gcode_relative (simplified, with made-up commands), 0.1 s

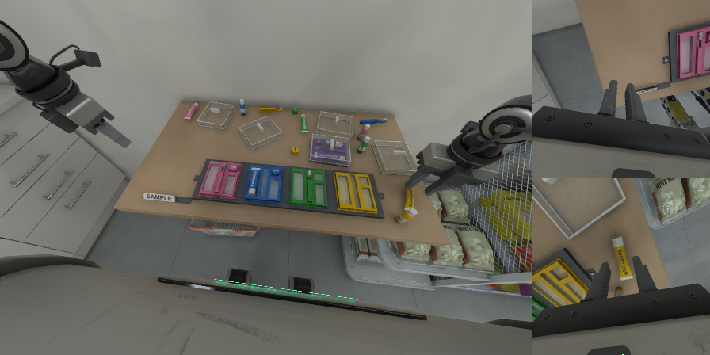R 384 -352 40, 0 0 -100, -25 -97 0, 36. L 368 379 137, 16 -7 -99, -42 -91 0, 14. Base. Head 7 56. Camera 110 8 430, 55 7 -83, 12 -99 0

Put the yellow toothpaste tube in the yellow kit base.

T1 G91 G1 X0.0 Y0.0 Z-3.0
